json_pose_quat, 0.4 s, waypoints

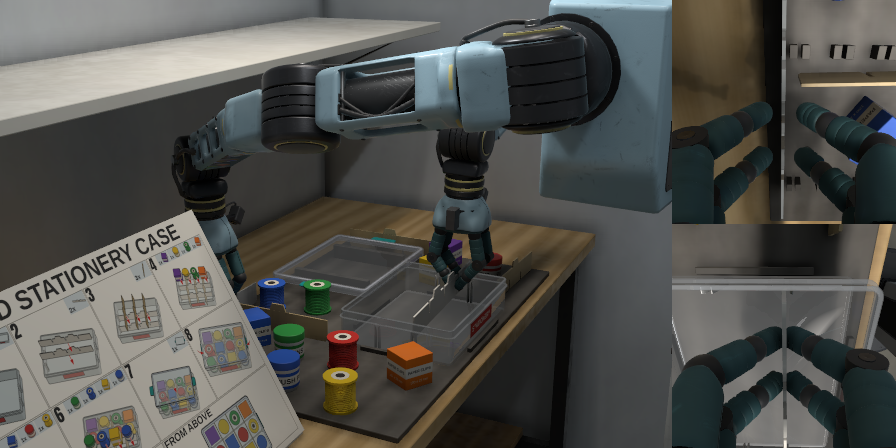R 316 -90 70, 2 1 -100, -99 -11 -2, 0, tips 19 -6 130, 19 7 130, -19 7 130, -19 -6 130. L 601 167 57, -1 0 -100, -99 -11 1, 15, tips 19 16 131, 19 -16 131, -19 -16 131, -19 16 131. Base. Camera -291 1129 580, 54 -79 -30, -83 -56 -1
{"right": {"position": [0.316, -0.090, 0.070], "rotation": [0.009, -0.747, 0.665, -0.005], "gripper": 0.000, "thumb": [0.019, -0.006, 0.130], "index": [0.019, 0.007, 0.130], "middle": [-0.019, 0.007, 0.130], "ring": [-0.019, -0.006, 0.130]}, "left": {"position": [0.601, 0.167, 0.057], "rotation": [0.003, 0.744, -0.668, -0.001], "gripper": 0.015, "thumb": [0.019, 0.016, 0.131], "index": [0.019, -0.016, 0.131], "middle": [-0.019, -0.016, 0.131], "ring": [-0.019, 0.016, 0.131]}, "base": [0.000, 0.000, 0.000]}

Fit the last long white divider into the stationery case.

{"right": {"position": [0.316, -0.090, 0.039], "rotation": [0.010, -0.746, 0.665, -0.005], "thumb": [0.019, 0.004, 0.126], "index": [0.019, -0.009, 0.122], "middle": [-0.019, -0.008, 0.123], "ring": [-0.019, 0.009, 0.123]}, "left": {"position": [0.601, 0.166, 0.033], "rotation": [-0.001, 0.744, -0.669, 0.000], "gripper": 0.006, "thumb": [0.019, 0.012, 0.131], "index": [0.019, -0.011, 0.131], "middle": [-0.019, -0.011, 0.131], "ring": [-0.019, 0.012, 0.131]}}
